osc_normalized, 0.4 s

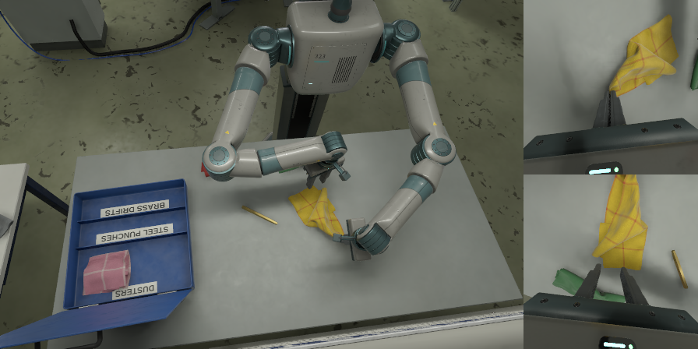R 454 -77 971, -1 -1 -100, 33 -94 1, 46. L 667 -5 927, -26 0 -96, -96 0 26, 2. Base. Camera 939 -376 2045, -45 8 -89, 12 99 4

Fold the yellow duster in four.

[0.039, 0.148, -0.189, -0.069, 0.000, -0.066, 0.28, 0.000, 0.002, 0.000, 0.000, 0.000, 0.000, 1.00, 0.000, 0.000, 0.000]
